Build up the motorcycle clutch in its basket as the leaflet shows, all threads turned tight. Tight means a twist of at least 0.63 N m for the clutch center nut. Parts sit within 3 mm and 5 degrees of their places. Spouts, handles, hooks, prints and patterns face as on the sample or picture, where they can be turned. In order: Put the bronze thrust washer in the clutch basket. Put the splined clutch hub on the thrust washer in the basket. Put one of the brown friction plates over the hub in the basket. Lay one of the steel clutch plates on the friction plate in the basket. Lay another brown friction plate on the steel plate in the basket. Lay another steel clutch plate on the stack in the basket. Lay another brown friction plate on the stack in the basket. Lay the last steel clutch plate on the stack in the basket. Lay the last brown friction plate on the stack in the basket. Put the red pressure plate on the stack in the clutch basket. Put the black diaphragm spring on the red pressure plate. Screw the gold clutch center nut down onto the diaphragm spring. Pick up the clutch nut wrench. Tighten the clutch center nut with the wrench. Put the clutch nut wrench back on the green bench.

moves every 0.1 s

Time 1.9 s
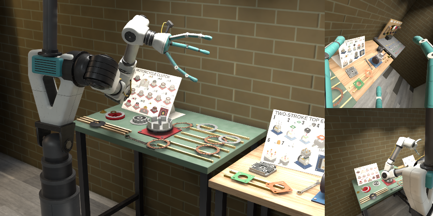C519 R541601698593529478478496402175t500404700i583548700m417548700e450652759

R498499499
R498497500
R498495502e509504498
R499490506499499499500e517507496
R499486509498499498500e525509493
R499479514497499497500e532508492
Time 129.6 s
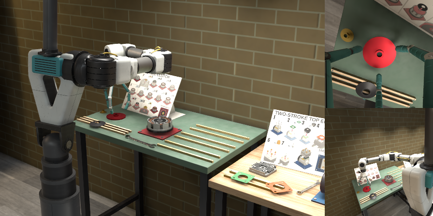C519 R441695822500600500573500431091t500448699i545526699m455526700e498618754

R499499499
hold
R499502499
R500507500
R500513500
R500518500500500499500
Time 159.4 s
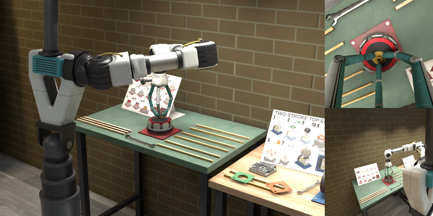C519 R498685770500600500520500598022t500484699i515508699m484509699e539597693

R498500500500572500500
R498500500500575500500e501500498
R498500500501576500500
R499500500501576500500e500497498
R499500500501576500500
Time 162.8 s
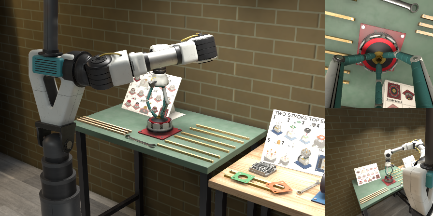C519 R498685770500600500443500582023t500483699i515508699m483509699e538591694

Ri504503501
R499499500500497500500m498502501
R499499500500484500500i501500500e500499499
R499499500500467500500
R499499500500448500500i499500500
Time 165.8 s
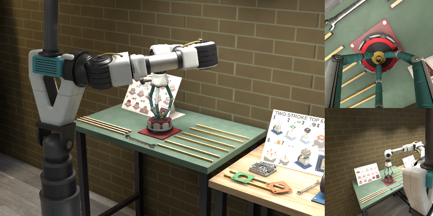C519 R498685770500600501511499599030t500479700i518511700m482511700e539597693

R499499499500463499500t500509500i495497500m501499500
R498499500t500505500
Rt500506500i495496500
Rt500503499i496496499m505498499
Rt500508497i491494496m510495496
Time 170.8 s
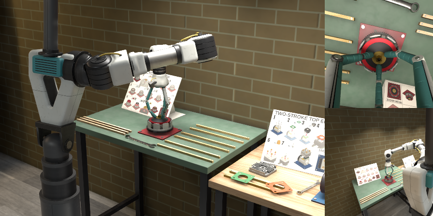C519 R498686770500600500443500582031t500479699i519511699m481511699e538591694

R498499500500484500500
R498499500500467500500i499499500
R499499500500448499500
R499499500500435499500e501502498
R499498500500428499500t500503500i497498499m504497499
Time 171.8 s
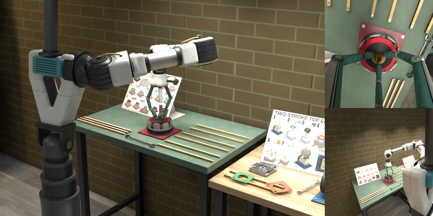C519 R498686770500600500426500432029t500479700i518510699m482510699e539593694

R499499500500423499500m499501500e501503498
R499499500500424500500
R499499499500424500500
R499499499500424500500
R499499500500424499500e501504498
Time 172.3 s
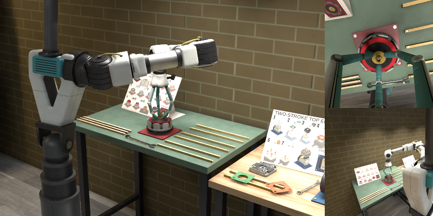C519 R498686770500600500528500404030t500479699i518510699m481511699e539595693

R498499500500424499500
R498499500500424499500
R498499499500423500500m501499500e501502497
R499499500499423500500
R499499500499424500500
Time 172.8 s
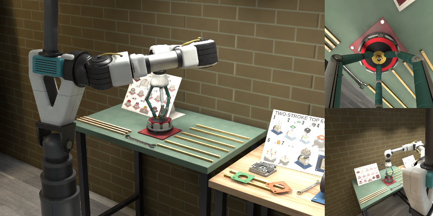C519 R498686770500600500598500483030t500479699i518511699m482510699e539596693

R499498500500424499500
R499499499500424500500e501504497
R499499499500424500500
R498499500500424500500
R498499500500424499500e500503500
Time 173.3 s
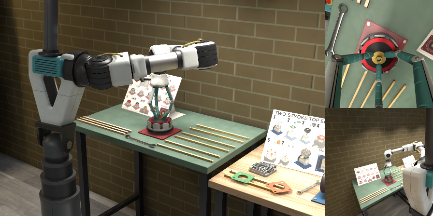C519 R498686770500600500560500580029t500479699i518510699m482510699e539597693

R499499500500425499500
R499499500500432499500t500501500
R499499500499443500500t500503500i498499500m502499500
R499499499499463500500t500508500i493496500m507496500e500502500
R499499499500481500500t500501500i498499500m502499500
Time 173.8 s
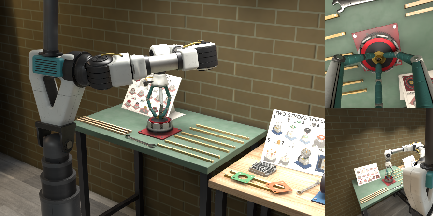C519 R498686770500600500481500598023t500483700i515509700m484508700e539598693

Rt500506498i492495497m508496497
R499500500500501500500t500508497i489493496m512494496
R498500500500516500500t500509497i488492495m514494495
R498500500500533500500t500510497i486491495m515493495
R498500499500552500500e500498499
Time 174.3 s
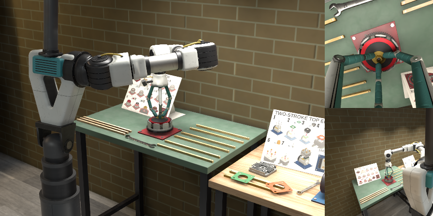C519 R498686770500600501493499600022t500483699i516509699m484508699e539598693

R498500499500566500500t500511497
R498500500500574500500
R498500500500576500500e500500500
R498500500500577500500
R498500500500577500500e500497499
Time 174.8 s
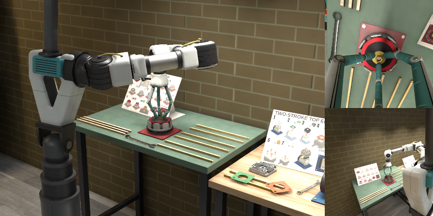C519 R498686770500600500587500550022t500483699i516509699m484508699e539597694

R499500500501577500500
R499500500501577500500
R499500500501577500500e500498498
R499500500500577500500
R499500500500576500500
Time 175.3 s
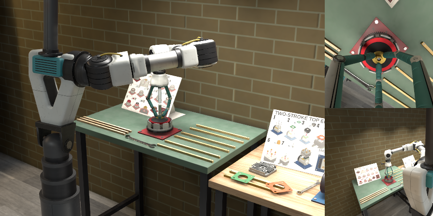C519 R498686770501600500583500444022t500483699i516509699m485509699e539596694

R499500500500576500500e501499497
R499500500501577500500
R499500499501577500500e500498498
R499500499501577500500
R499500499501576500500e500497498
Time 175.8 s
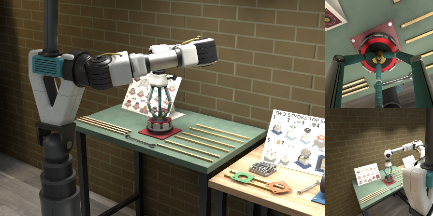C519 R498686770501600500487501401022t500483699i516509699m485508699e539595694

R499500500500576501500
R499500500500576501500
R499500500500577500500e500497499
R499500499500577500500
R499500499500576500500
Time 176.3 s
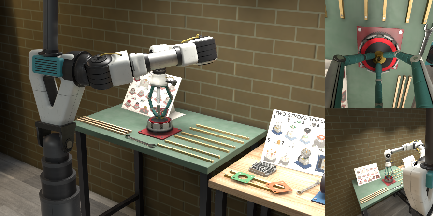C519 R498686770500600500406500467022t500483699i516509699m485508699e538593694

R499500499501576500500e500498498
R499500499501576500500
R498500499500575500500
R498500499500568500500e500498499
R498500499500557500500
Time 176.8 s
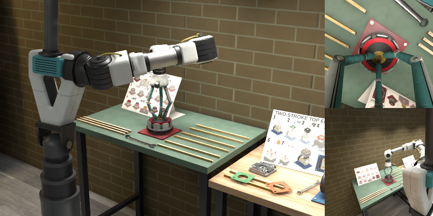C519 R498686770500600500425500566022t500483699i516509699m485508699e538592694

R498500499500537500500
R498500499500519500500
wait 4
Rt500507497i489494496m511495496
Rt500501500i497498499m503499499
Rt500497500i502501500m498502500
Rt500496501i503502500m497502500
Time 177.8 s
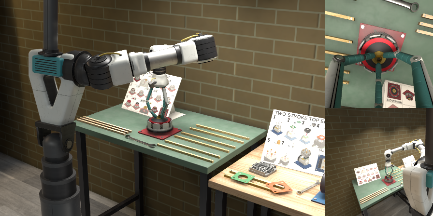C519 R498686770500600500444500583023t500483699i515509699m484508699e538591694

Rt500495500m497503500
R499499500500497500500t500496501
R499499500500483500500
R499499500500467500500t500501500i498499500m502499500
R499499500500448499500t500509497i490494497m511494497e501502498
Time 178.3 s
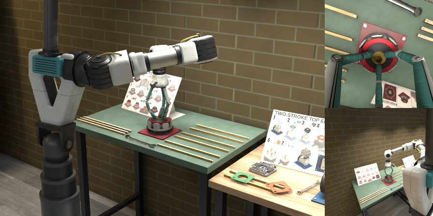C519 R498686770500600500431500573031t500478700i518510699m481511699e538592694

R499499500500435499500t500501499i500500501m501500500
R499499499500427499500t500499501i502501501
R499499499500425500500i504500501m497502501e501505498
R499500499500424500500m498501501
R498499500500424500500
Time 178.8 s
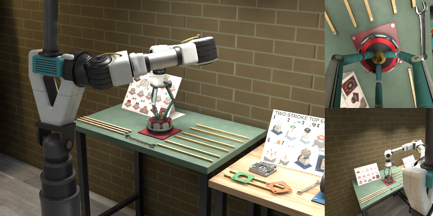C519 R498686770500600501402500481030t500479700i518511700m482510699e539593694

R498499500500424499500i500500499e501503498
R499499500500424499500i499500500
R499499500500424499500
R499499499499423499500e501505499
R499499499499423500500
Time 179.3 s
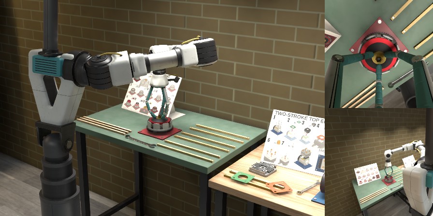C519 R498686770500600500473501404030t500479700i518511700m481511700e539595694

R499499499500424500500i500499500e501503497
R498499500500424500500
R499499500500424500500
R498499500500424499500e501503498
R499499500500424499500
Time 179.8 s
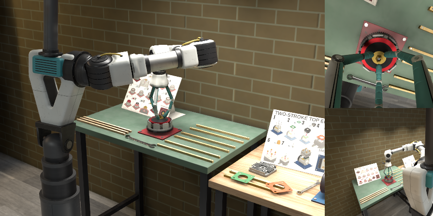C519 R498686770500600500574500433030t500479700i518511700m481511700e539596694

R499499499500424500500
R499499499500423500500e501504497
R499499500499423500500
R499499500500423499500
R498499500500424499500e500503500
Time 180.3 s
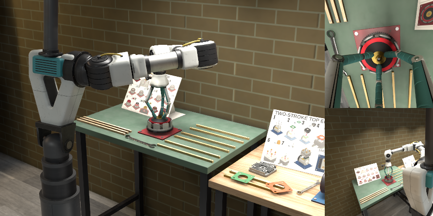C519 R498686770500600500593500537030t500479700i518511700m481511700e539597693

R499499499500424500500
R499499499499424500500
R499499500499425500500e501502498
R498499500500432499500
R498499500500443499500t500504500m503498500
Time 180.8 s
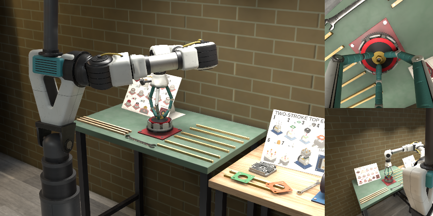C519 R498686770500600500511500599030t500479700i518511700m481511700e539597693

R499499500500463499500t500501500m508495500
Rt500504498i495497498m505497498
Rt500509497i487493496m512494496
R498500499500502501500t500510497i487492496m512495495
R498500499500516501500t500509498i486492496m513494496
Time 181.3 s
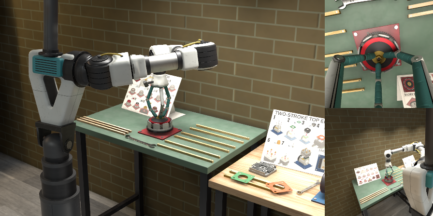C519 R498686770501600501479500598023t500484699i516510699m484508699e539598693

R498500499500533500500t500510497i485491495m515493495
R498500499500552500500t500511496i483490494m516492494e500498499
R497500499500565500500t500512496i482490493m517491493
R498500499500573500500t500514496i481489493m519490493
R498500500500576500500t500515495i479488492m520489492e500499500
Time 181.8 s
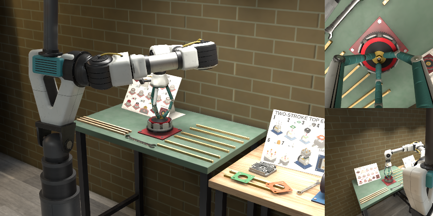C519 R498686770500600501547499588022t500484698i516510699m484508699e539597693

R498500500500577500500t500515495i478487492m522488492
R498500500501578500500t500517494i477486490m523488490
R498500500501578500500t500518494i475485490m524487490e500499499
R498500500501577500500
R499500500500577501500e500497498
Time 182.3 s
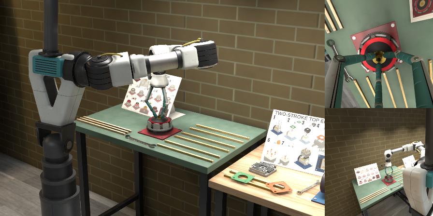C519 R498686770501600500600499497022t500484699i516510699m484508699e539596694

R499500500500577501500
R499500500501578500500
R499500500501577500500e500498498
R499500500501577500500
R499500500500577500500
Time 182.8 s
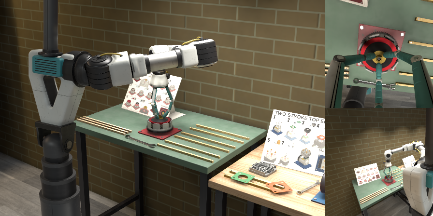C519 R498686770500600501542500409022t500484699i517509699m485509699e539595694

R500500500500577500500e500498499
R500500500500577500500
R500500500501577500500
R500500499501577500500e500498498
R500500498500577500500
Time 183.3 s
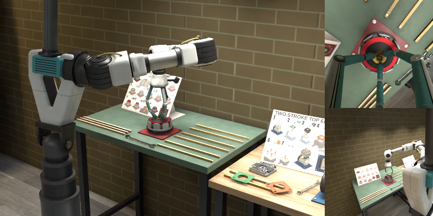C519 R497686771500600500446501416023t500484699i518507699m487511699e539594694

R500500498500577500500
R500500498500577500500e500498499
R499500498500577500500
R499500497500577501500
R498500497500576501500e500498498
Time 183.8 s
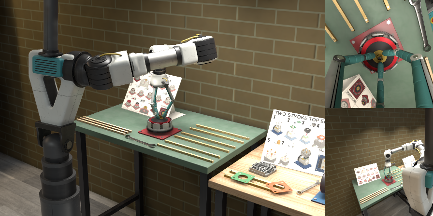C519 R498686771501600500402501521023t500483699i521505699m489512699e538593694

R498500496500568500500
R498500499500557500500
R498500500500537500500t500515494i475497491m517480491
R498500501500520500500t500518493i473498490m517477490
hold
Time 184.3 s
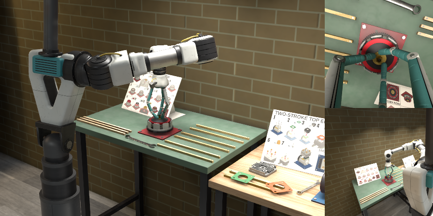C519 R498687770500600500440500580024t500485698i518495698m493520698e538592694

hold
Rt500518494
hold
Rt500516495i480495493m517483492
Rt500507498i490501497m508489497
R498499501t500498500i500507500m497495500
Rt500495501i505509502m492498501
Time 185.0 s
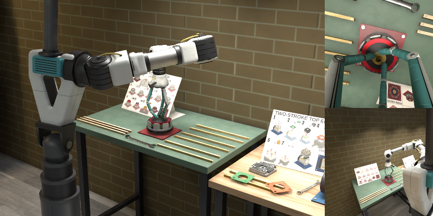C519 R498687770501600500443500582025t500483698i519496697m493519698e538592695

Rt500494501i505511502m491497501
Rt500494502i499516502m488491502
R499499499500491500500i497509501m494493501
R499500499500477500500t500497501i497504500m498496500
R499499500500459500500e501503498
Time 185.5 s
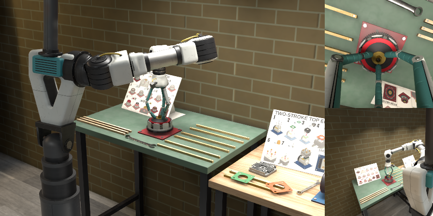C519 R498687770500600500432500573032t500477700i518512700m481510700e538592694

R499499500500443500500t500501500
R499499500500433500500t500502500i500499500e501501497
R499499499500428500500
R499499499500427499500i500499500
R499499500500426499500t500501499
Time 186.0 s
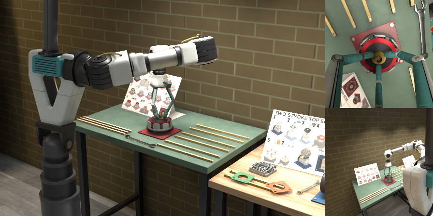C519 R498687770500600500401500485030t500479700i518510699m482511699e538593694

R499499500500426499500e501503498
R499499500500426500500
R498499499500426500500
R498499499500426500500
R499499499500426499500e500503500
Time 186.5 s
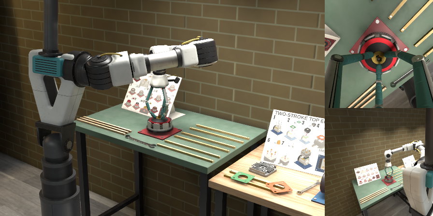C519 R498687770500600501467501406030t500479699i518511699m482511699e539595694

R499499500500427499500
R498499500500427499500
R499499500500427500500e501503497
R499499499500426500500
R499499500499426500500
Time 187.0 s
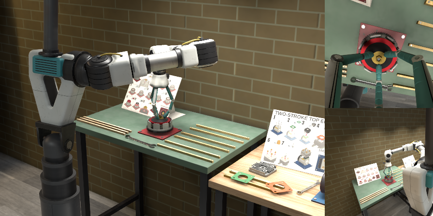C519 R498687770500600501567500425030t500479699i518510699m482511699e539595693

R498499500500430499500
R499499500500439499500e501504498
R499499500500455500500t500505500m504498500
R499499499500474500500t500510500m509495500
Rt500503499i494497498m505497498
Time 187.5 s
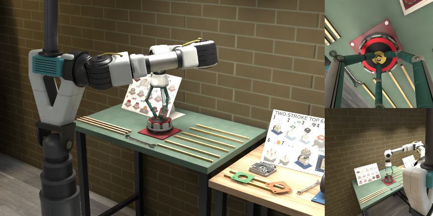C519 R498686770500600501599500487024t500484700i518510699m484509700e539596693

Rt500506497i487493496m510494496
R499501500500507500500t500507497i487493496m512494495
R499500500500522500500t500508498i487493497m513493496
R499500500500540500500t500509497i486492495m514492495e500498499
R499500500500555500500t500510497i484492495m515491495
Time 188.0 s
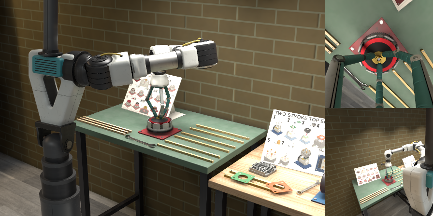C519 R498686770500600501592500462022t500483698i517505699m486511699e539596693

R499500499500565500500t500512496i482493494m516489494
R498500499500570500500t500512496i479495493m516486493e500498499
R498500499500572500500t500513496i477497493m516483493
R499500499500572500500t500514495i475498492m515480492
R498500499500572500500t500516495i474499492m515478492e500499500
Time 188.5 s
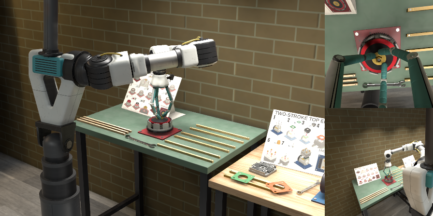C519 R498687771501600500518500402023t500485698i516493697m494520698e539595694

R498499498500572500500t500516495i475501492m514476492
R497499499500572500500t500516495m512475492
R497499499500572500500e500497499
R497499498500571500500
R497499498500571500500m501484496
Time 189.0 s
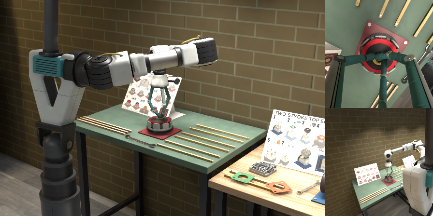C519 R498686771501600501425501433011t500487698i504492693m511508691e539594694

R497500499500571501500m497487499e500498499
R496501499500572501500t500517495i486502497m498488500
R496501499500572501500t500518495i485502497m499488500
R495502499500571501500t500497502i505513507m480500509
R496502500500567500500t500501501e500499500
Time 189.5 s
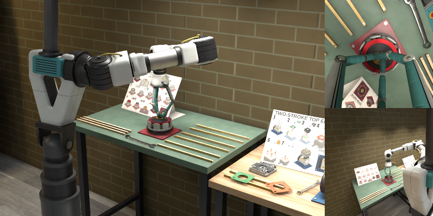C519 R498686770500600500404500529011t500485699i504491694m510505692e539593694

R496502501500559500500t500501500i502512505m483498507e500498500
R497503502500543500500t500511497i492507500m493494503e500499500
R498503503501524500500t500504500i506509504m483504508
Rm478505509
Rm477506509
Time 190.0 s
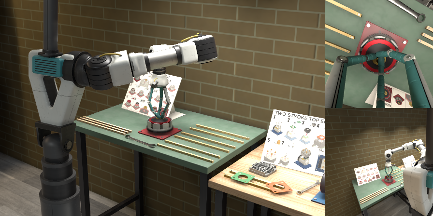C519 R498686769500600500428500569010t500488700i512495699m508502692e538592694

Ri503508502m477506509
Ri498504500m473507510
R500500500500500500500m470508511
Rt500503499m467509511
R500500501i496503500m465510512
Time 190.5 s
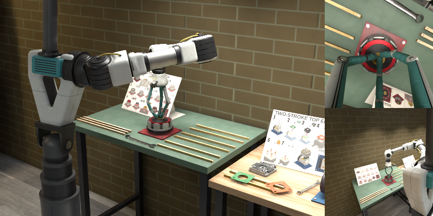C519 R497685769500600500428500569005t500489700i513502700m502500694e538592694

Rt500503499i496504499m465511511
Rm464512511
Rt500501500i499503500m461515511
Rt500494500i505504500m454519510
Rt500490500i508505500m448523508
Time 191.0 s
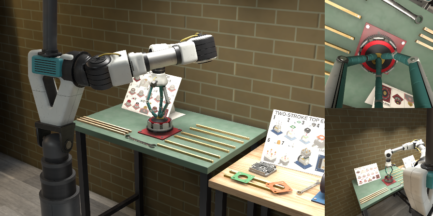C519 R497684769500600500428500569012t500486700i512507700m492502698e538591694

Rt500491500m446525508
Ri504502500m451524505
hold
Rm453524506
Rm454524506
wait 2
Rt500497500i503502500m452526505
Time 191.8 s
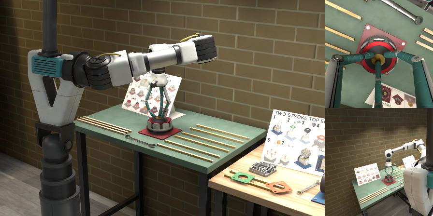C519 R497685768500600500428500570023t500479700i518510699m489505696e538591693

hold
hold
Rt500499500m453526506
R502503506501499500500
R502502506501496500500
R501500506501491500500m454526506
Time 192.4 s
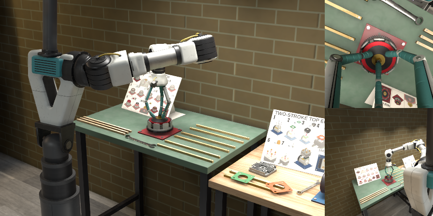C519 R497685768500600500427500569029t500476700i521512700m487506696e538591693

R501497506501484499500
R498491501500477500500m516492499
R497485498500474499500m532483498
R498487498500475500500m531484498
R499490499500480500500m516492498
